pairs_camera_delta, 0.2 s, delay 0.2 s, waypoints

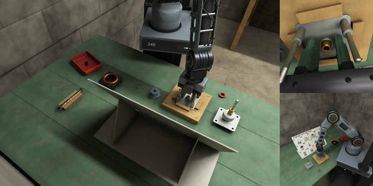R 199 11 821, -1 67 74, 83 42 -36, 30. Base. Camera 1465, 1 -67 -74

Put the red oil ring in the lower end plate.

position x=+0 y=-39 z=-43 rotation rx=-0.1 ry=-0.5 rz=-0.1 grip=+20 | base forward=+0 left=+0 turn_left=+0.0
